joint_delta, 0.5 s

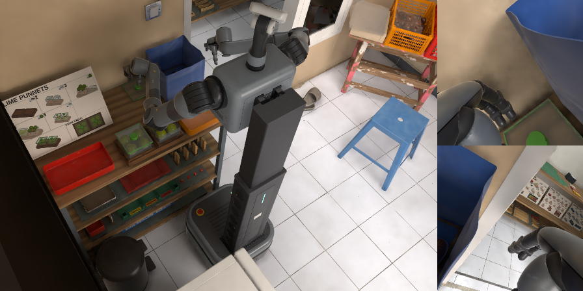R joints 35 56 -63 105 25 -67 83, 574 -206 138, -8 3 -100, 96 -28 -9, 96, tips 17 -13 122, 29 104 124, 6 107 125, -13 40 67. L joints 28 24 -34 71 14 -51 38, 675 196 83, 1 -1 -100, -100 -1 -1, 50, tips 17 -14 123, 27 -80 125, 6 -80 124, -13 -40 67. Torso joints 862. Base. Camera -754 814 1726, 43 -37 -82, -57 -82 7

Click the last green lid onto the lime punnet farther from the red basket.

R500500500501499499501500t500501500i500502500m500499500r500500500 L519447477365467593519501t500500500i500500500m500500500r500500500 B500500500
